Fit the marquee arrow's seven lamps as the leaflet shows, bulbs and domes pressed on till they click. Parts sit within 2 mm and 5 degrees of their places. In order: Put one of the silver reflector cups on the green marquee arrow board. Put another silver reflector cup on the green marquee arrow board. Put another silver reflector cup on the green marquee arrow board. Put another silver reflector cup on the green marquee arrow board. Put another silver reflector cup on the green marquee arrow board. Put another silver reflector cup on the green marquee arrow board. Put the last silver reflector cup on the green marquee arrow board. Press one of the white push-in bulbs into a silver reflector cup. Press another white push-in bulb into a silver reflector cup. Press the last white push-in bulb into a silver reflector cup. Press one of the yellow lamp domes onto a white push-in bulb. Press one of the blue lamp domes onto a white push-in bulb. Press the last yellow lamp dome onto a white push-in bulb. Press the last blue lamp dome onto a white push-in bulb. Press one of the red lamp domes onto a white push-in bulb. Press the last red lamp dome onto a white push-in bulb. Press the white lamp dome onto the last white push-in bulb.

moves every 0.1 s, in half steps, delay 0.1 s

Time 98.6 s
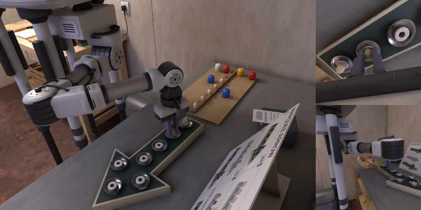C534 R504636404500600500414500449030e418581378

hold
hold
R500490502
R502470502
R508458513
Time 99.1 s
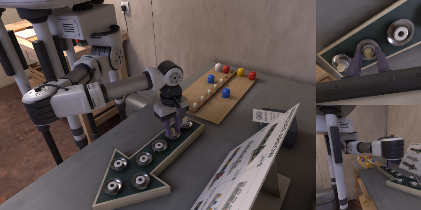C534 R504635404500600500414500449030e418580378

R518458529
R533466553
R549474576
R559486594
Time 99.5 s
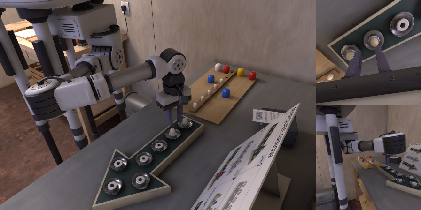C534 R509627412500600500414500449030e429574375

R564494598
R562498600
R564500600
R564500600
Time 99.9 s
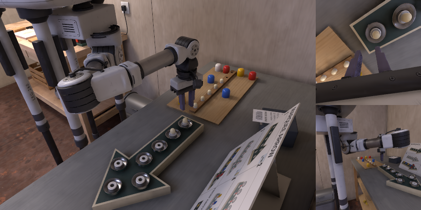C534 R522625431499600500414499449030e456570375

R564500600e631492533
R564500600e627494543
R564500600e620494550
R564500600e615496559
